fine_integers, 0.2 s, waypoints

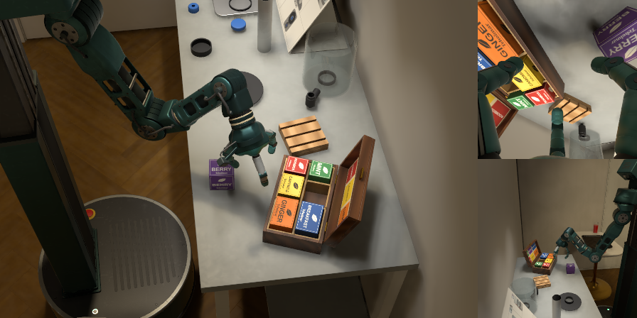R 451 -211 933, 19 -1 -98, -13 99 -4, 95, tips 0 -56 152, 48 28 152, -48 28 152. Base. Camera 234 -1182 2253, 11 60 -79, 98 -19 -1
45143,-21063,93301,-1910,29439,-353,9455,0,-5570,15244,4800,2771,15219,-4815,2780,15199,0,0,0

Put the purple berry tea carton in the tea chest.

41688,-18823,93321,-5432,28364,2033,9504,0,-5623,15240,4820,2806,15219,-4833,2813,15200,-16,0,-6
